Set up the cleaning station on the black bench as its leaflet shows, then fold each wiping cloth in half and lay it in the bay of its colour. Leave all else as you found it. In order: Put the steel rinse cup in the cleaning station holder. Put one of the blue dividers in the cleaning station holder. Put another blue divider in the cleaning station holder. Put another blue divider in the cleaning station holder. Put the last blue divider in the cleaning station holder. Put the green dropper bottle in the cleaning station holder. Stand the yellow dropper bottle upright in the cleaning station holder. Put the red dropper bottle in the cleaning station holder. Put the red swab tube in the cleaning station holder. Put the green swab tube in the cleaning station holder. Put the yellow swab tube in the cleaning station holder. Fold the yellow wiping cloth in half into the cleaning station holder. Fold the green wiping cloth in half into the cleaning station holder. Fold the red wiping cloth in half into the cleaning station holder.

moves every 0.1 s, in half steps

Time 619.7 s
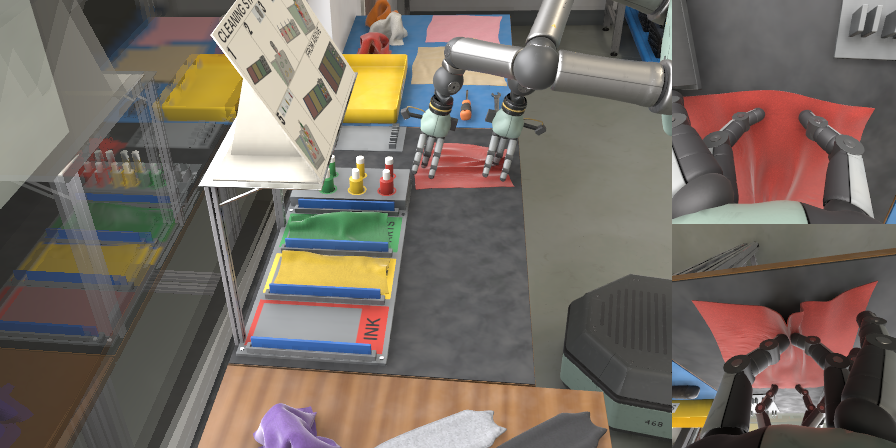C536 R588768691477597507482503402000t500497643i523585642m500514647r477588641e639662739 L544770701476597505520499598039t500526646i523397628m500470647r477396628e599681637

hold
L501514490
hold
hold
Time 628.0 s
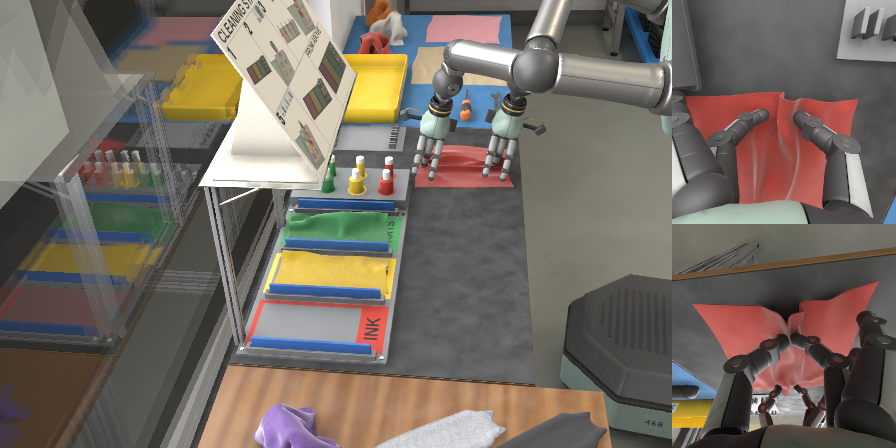C536 R588769690477597507483503402000t500497643i523585642m500514647r477588641e639662739 L543770700477597508519496598024t500519644i523399630m500477646r477398630e598681634

Li500506505r500506505
Lt500494498i500506505m500510497r500506505
Lt500495499i500506505m500506499r500506505
Lt500498500i500507505m500500501r500507505
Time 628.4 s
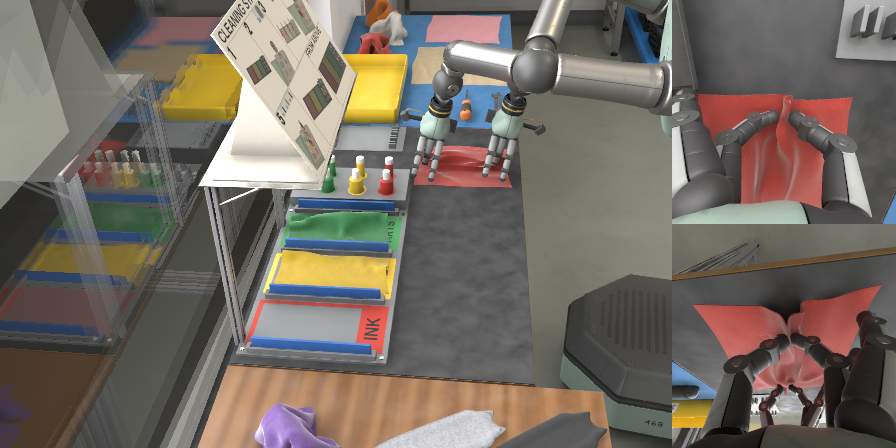C536 R588769690477597507482503402000t500497643i523585642m500514647r477588641e639662739 L543770700477597509519496598008t500513643i523406636m500488644r477406636e598682634

Lt500500501m500498502r500504503
Lt500500501i500502501m500498501r500501500
Lm500498501
Lt500500501i500498499r500499499
Li500496497m500498501
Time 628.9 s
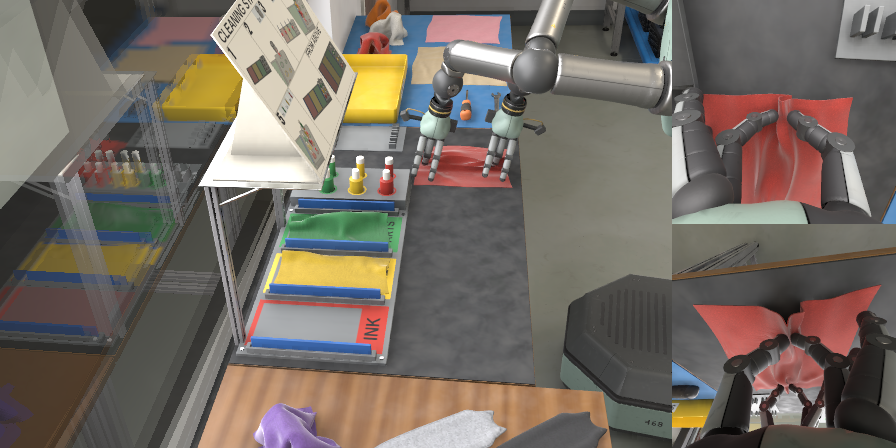C536 R588768690477597507483503402000t500497643i523585642m500514647r477588641e639662739 L543770700477597509519496598009t500513644i523408638m500486645r477407637e598682634

Li500496497r500497498
L502500501i500495496r500497498
Lr500496497
Li500496497
Lm500498501r500498498
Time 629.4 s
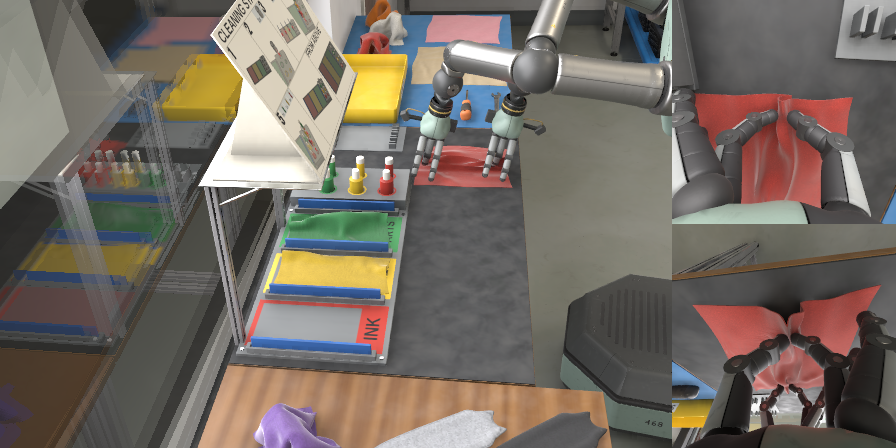C536 R588769690477597507483503402000t500497643i523585642m500514647r477588641e639662739 L543770700477597509519496598009t500513644i523402633m500486645r477402633e598682634

L501500502t500504501i500497498m500496501r500497498
L503500503t500508501i500496497m500494501r500496497
L503500505t500511501i500496497m500493501r500496496
L503502505t500510500m500493501
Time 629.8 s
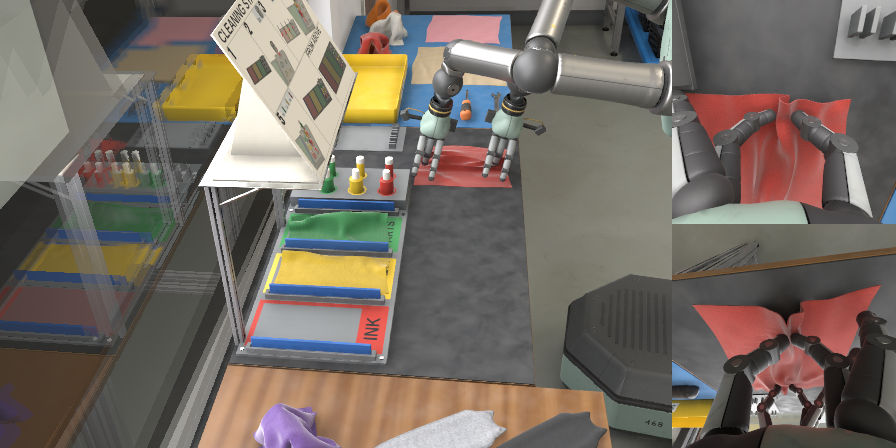C536 R588769690477597507483503402000t500497643i523585642m500514647r477588641e639662739 L543770701477597509519496598019t500519645i523398630m500482645r477399631e598682634

L503502505t500509500m500493501
L503502505t500507500m500493502r500498498
L503502505t500503500r500498498
L503502503m500494502r500496496
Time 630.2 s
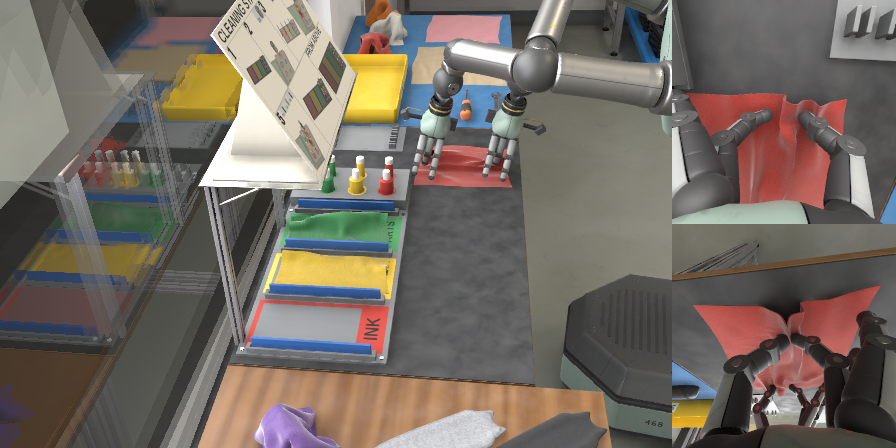C536 R588768690477597507483503402000t500497643i523585642m500514647r477588641e639662739 L544770702477597509519496598029t500526645i523399630m500479646r477402633e598682635

Lt500497500i500499499m500502500r500496497
Lt500493499i500502502m500508498r500499499
Lt500492498i500506505m500511497r500503503
Lt500493498i500508506r500506505
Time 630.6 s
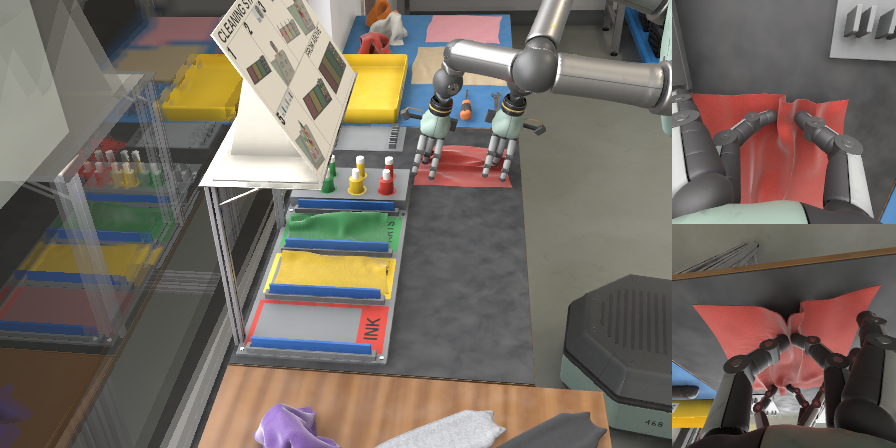C536 R588769690477597507483503402000t500497643i523585642m500514647r477588641e639662739 L544770702477597509519496598017t500521644i523403634m500486644r477402634e598682635

Li500508506m500505499r500506505
Lt500498500i500506504m500499501r500506505
Li500504503m500497502r500502502
Lt500500501i500502501m500497502r500500499
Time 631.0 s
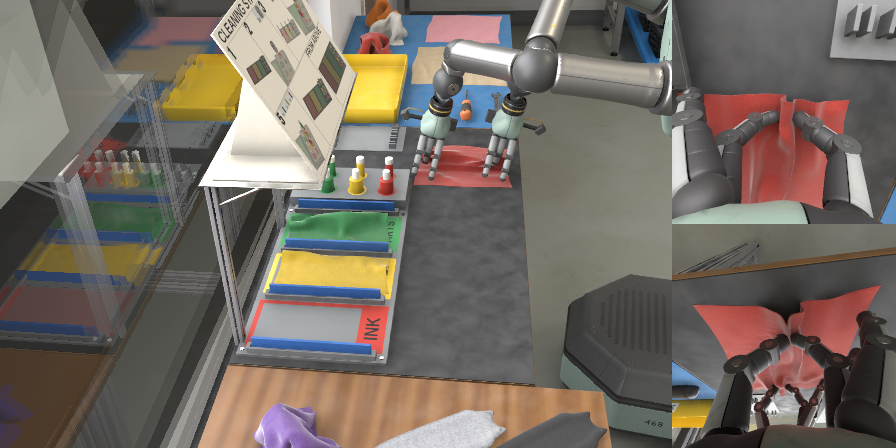C536 R588768690477597507483503402000t500497643i523585642m500514647r477588641e639662739 L544770702477597509519496598014t500519644i523410639m500487645r477407637e598682635

Lt500500501i500499499m500497502r500498498
Li500497497r500496497
Li500495496r500494496
Li500495496r500494495
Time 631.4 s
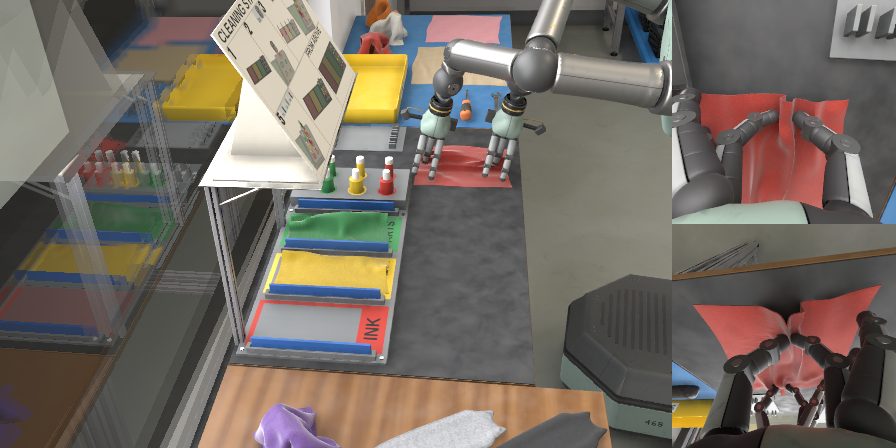C536 R588768690477597507483503402000t500497643i523585642m500514647r477588641e639662739 L544770702477597509519496598015t500519644i523407636m500487645r477405635e598682635

Li500495497r500495496
Li500496497
Lt500499500i500497498m500500501r500496496
L502500501498500501500t500495499i500501500m500505499r500499499
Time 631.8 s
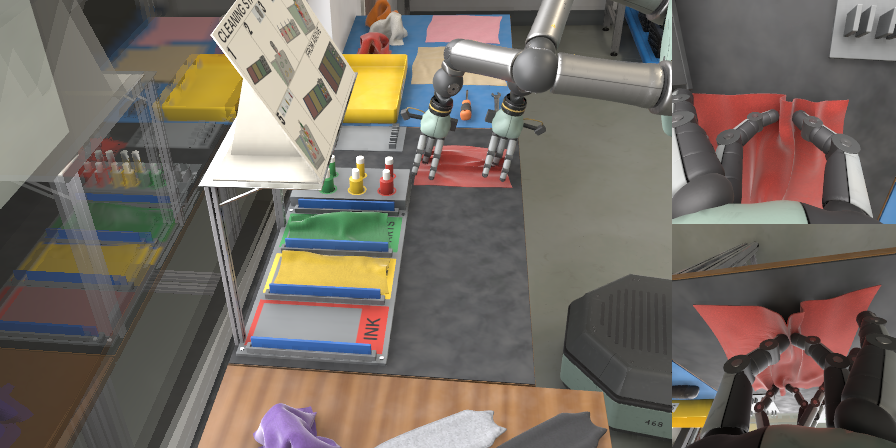C536 R588769690477597507483503402000t500497643i523585642m500514647r477588641e639662739 L544770702477597509519496598014t500519644i523402633m500487645r477402633e598682635

L502500501496500501500t500492497i500506504m500510496r500503502
Lt500491497m500511495r500504503
Lt500492498i500507504r500504503
Li500507504m500505499r500503502
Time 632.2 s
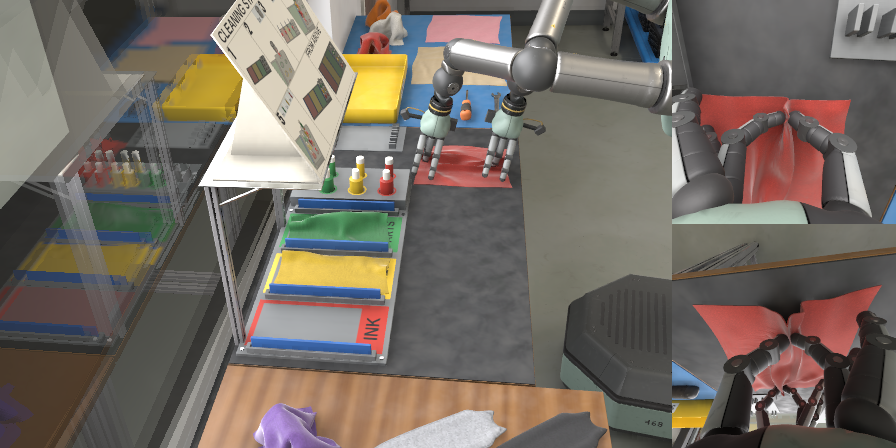C536 R588769690477597507483503402000t500497643i523585642m500514647r477588641e639662739 L544770702477597507519498598001t500513643i523410638m500494642r477409639e598682636

Lt500495499i500506504m500505499
Li500505503m500506498r500501501
Lt500494498i500505503m500507498
Li500506503r500501500
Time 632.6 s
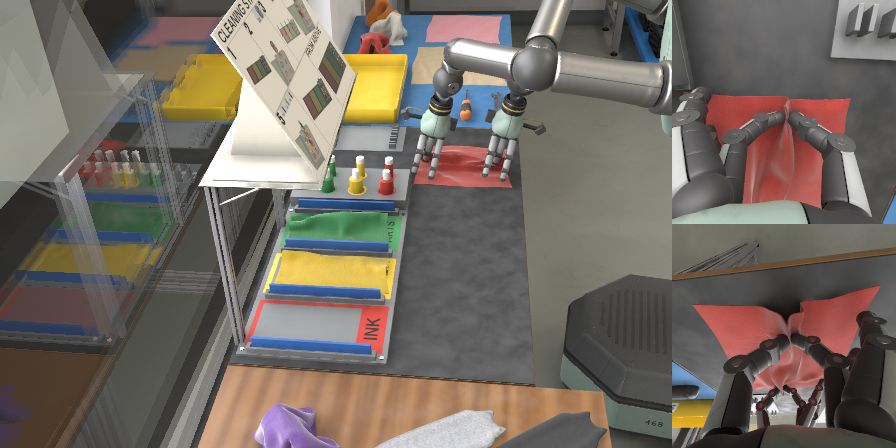C536 R588768690477597507483503402000t500497643i523585642m500514647r477588641e639662739 L544770702477597507519498598001t500513643i523416642m500494643r477410639e598682637

Li500505503
Lt500493498i500505503r500502501
Lm500507497r500506503
Lr500507504
Lm500508497
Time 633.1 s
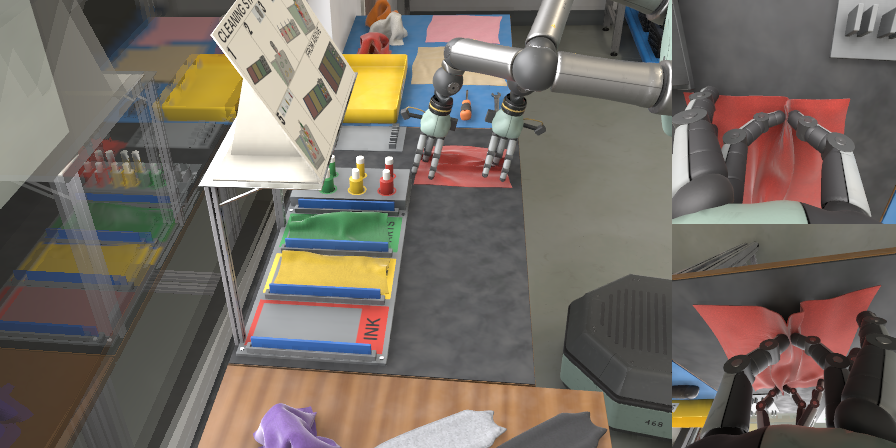C536 R588768690477597507483503402000t500497643i523585642m500514647r477588641e639662739 L544770702477597507519498598001t500513644i523422645m500494644r477413641e598682637

Lr500507504
Lt500492497
Lr500506503
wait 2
Lr500506503
hold
Lr500507503
R502496501 L501496502
R502494501 L501492502r500507504
